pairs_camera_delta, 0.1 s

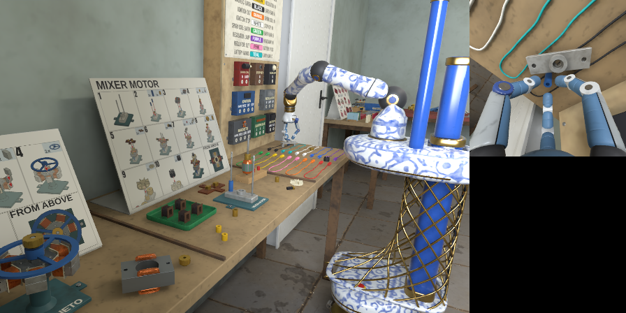R 315 -114 1964, 2 95 31, -97 -6 23, 28, tips 0 -22 146, 19 11 147, -19 11 147. Base. Camera 412, 3 -97 -25

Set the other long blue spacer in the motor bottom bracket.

position x=+0 y=+10 z=+2 thumb thumb_x=+0 thumb_y=+0 thumb_z=+0 index index_x=+0 index_y=+0 index_z=+0 middle middle_x=+0 middle_y=+0 middle_z=+0 | base forward=+0 left=+0 turn_left=+0.0
